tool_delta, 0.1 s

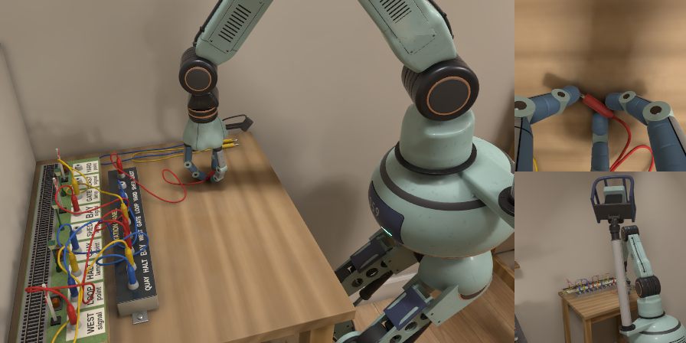R -105 596 893, 2 100 8, -29 8 -95, 26, tips 0 -34 146, 13 8 146, -12 7 146. Base. Camera 612, 0 55 83, 100 0 0

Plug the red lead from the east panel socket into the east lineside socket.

R500501500520500500501t500500500i500500500m500499500 B500500500
